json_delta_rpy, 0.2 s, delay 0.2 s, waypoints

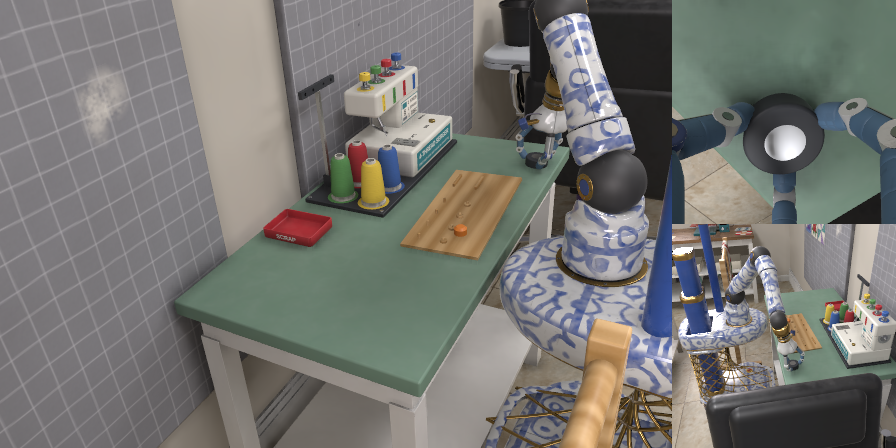R 306 -439 758, 22 -1 -97, 49 -86 12, 46, tips 0 -30 145, 27 17 145, -28 16 145. Base. Camera -89 1069 1470, 49 -71 -50, -85 -52 -10

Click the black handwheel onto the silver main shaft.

{"arm": {"position": {"x": 12.4, "y": -3.3, "z": 29.3}, "grip": 0.23, "thumb": {"thumb_x": 0.0, "thumb_y": 35.8, "thumb_z": -20.6}, "index": {"index_x": -42.2, "index_y": -26.8, "index_z": -33.0}, "middle": {"middle_x": 43.7, "middle_y": -25.8, "middle_z": -34.3}}, "base": {"forward": 0.0, "left": -0.1, "turn_left": 0.0}}
